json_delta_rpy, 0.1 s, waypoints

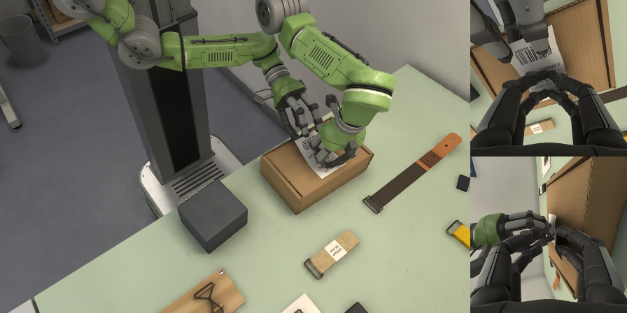R 480 103 117, 93 -16 -34, -34 2 -94, 23, tips 18 -19 146, 18 19 146, -18 22 148, -18 -19 146. L 552 103 94, -15 3 -99, 40 92 -4, 0, tips 18 6 146, 18 -7 146, -18 -6 146, -18 6 145. Base. Camera 821 -357 785, -47 34 -81, 59 81 -1

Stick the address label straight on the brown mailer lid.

{"right": {"position": {"x": -32.2, "y": 1.1, "z": 0.1}, "rotation": {"roll": -0.6, "pitch": 0.2, "yaw": -0.4}, "thumb": {"thumb_x": 0.0, "thumb_y": -0.9, "thumb_z": 0.0}, "index": {"index_x": 0.0, "index_y": 0.8, "index_z": 0.0}, "middle": {"middle_x": 0.0, "middle_y": -1.0, "middle_z": -0.8}, "ring": {"ring_x": 0.0, "ring_y": 0.5, "ring_z": -0.1}}, "left": {"position": {"x": -0.1, "y": 0.2, "z": -0.7}, "rotation": {"roll": 0.1, "pitch": -0.1, "yaw": 0.2}, "thumb": {"thumb_x": 0.0, "thumb_y": -2.3, "thumb_z": -1.0}, "index": {"index_x": 0.0, "index_y": 4.2, "index_z": -1.5}, "middle": {"middle_x": 0.0, "middle_y": 3.3, "middle_z": -1.2}, "ring": {"ring_x": 0.0, "ring_y": -3.8, "ring_z": -1.0}}, "base": {"forward": -0.2, "left": -0.3, "turn_left": 0.0}}
